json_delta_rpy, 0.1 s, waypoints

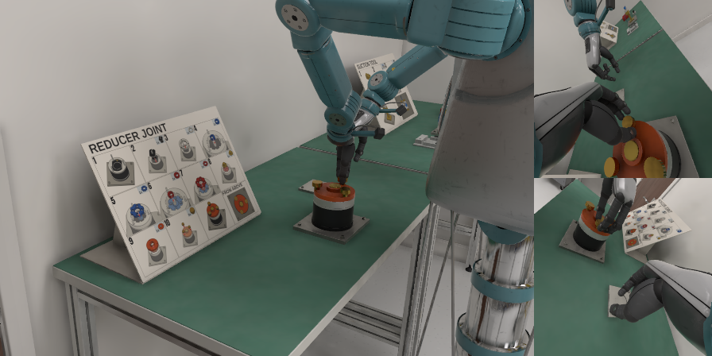R 528 -146 104, 0 0 -100, 25 97 0, 10, tips 16 29 124, 15 65 126, 7 43 74. L 421 21 121, 0 0 -100, -64 77 0, 26, tips 15 -27 124, 24 -67 126, 6 -67 126. Base. Camera -364 1022 589, 68 -64 -36, -68 -73 3

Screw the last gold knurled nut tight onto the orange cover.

{"right": {"position": {"x": 0.0, "y": 0.9, "z": 0.5}, "rotation": {"roll": -0.1, "pitch": -0.1, "yaw": -0.4}, "thumb": {"thumb_x": 0.0, "thumb_y": -0.6, "thumb_z": 0.0}, "index": {"index_x": -0.1, "index_y": 0.7, "index_z": -0.9}, "middle": {"middle_x": 0.0, "middle_y": 0.1, "middle_z": 0.2}}, "left": {"position": {"x": -0.2, "y": -0.4, "z": -0.6}, "rotation": {"roll": -0.1, "pitch": 0.2, "yaw": 48.3}, "thumb": {"thumb_x": -0.4, "thumb_y": 0.1, "thumb_z": 0.2}, "index": {"index_x": 0.1, "index_y": 0.7, "index_z": 0.0}, "middle": {"middle_x": 0.0, "middle_y": -0.1, "middle_z": 0.0}}, "base": {"forward": -0.1, "left": -0.1, "turn_left": 0.0}}
